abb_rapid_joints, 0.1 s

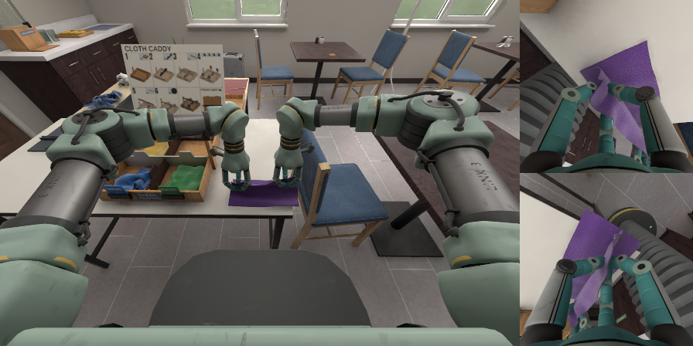R joints 96 21 -108 89 -102 96 34, 485 -89 54, -20 0 -98, -98 0 20, 0, tips 0 -9 144, 5 4 143, -5 3 142. L joints 89 21 -98 89 -112 104 35, 477 75 46, -21 0 -98, 98 0 -21, 0, tips 0 9 144, 5 -4 143, -6 -4 143. Torso joints 354. Base. Head 0 48. Camera 106 0 537, 67 0 -75, 0 -100 0
T_ROB_R: MoveAbsJ [96.3,21.3,-107.6,88.8,-101.8,95.6,34.4], vmax, fine, tool0;
T_ROB_R: g_MoveTo 0.0;
T_ROB_R: Set_thumb [0.0,-9.4,143.9];
T_ROB_R: Set_index [5.4,4.2,143.2];
T_ROB_R: Set_middle [-4.8,3.0,142.2];
T_ROB_L: MoveAbsJ [89.4,21.1,-98.0,89.4,-112.2,104.1,34.7], vmax, fine, tool0;
T_ROB_L: g_MoveTo 0.0;
T_ROB_L: Set_thumb [0.0,8.8,144.1];
T_ROB_L: Set_index [4.8,-4.3,143.0];
T_ROB_L: Set_middle [-5.8,-4.1,143.4];
Set_torso [354.3];
Set_base [0.0,0.0,0.0];
Set_head [0.0,48.0];

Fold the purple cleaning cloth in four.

T_ROB_R: MoveAbsJ [94.8,19.6,-108.4,83.5,-100.8,96.2,29.9], vmax, fine, tool0;
T_ROB_R: g_MoveTo 7.5;
T_ROB_R: Set_thumb [0.0,5.5,135.4];
T_ROB_R: Set_index [-13.4,-7.3,129.1];
T_ROB_R: Set_middle [12.2,-6.7,129.1];
T_ROB_L: MoveAbsJ [88.7,19.8,-98.7,84.8,-111.1,104.4,31.1], vmax, fine, tool0;
T_ROB_L: g_MoveTo 8.4;
T_ROB_L: Set_thumb [0.0,-6.5,134.5];
T_ROB_L: Set_index [-13.4,7.6,128.4];
T_ROB_L: Set_middle [13.3,7.3,129.1];
